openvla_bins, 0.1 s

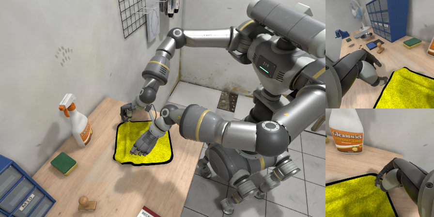R -185 61 965, -21 88 42, -77 -42 48, 0, tips 14 34 101, 14 45 101, 5 37 59, -8 34 53, -18 33 48. L -103 155 764, -39 49 78, 53 -57 62, 21, tips 13 -16 104, 13 -62 106, 5 -37 63, -9 -34 55, -18 -33 50. Camera 1653, -1 -71 -71

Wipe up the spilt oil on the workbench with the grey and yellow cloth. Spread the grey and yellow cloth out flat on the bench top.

132 115 124 128 128 128 74 128 130 128 128 127 128 128 128 128 128 128 128 128 128 128 138 126 121 128 128 128 70 128 128 128 128 128 128 128 128 128 128 128 128 128 128 128
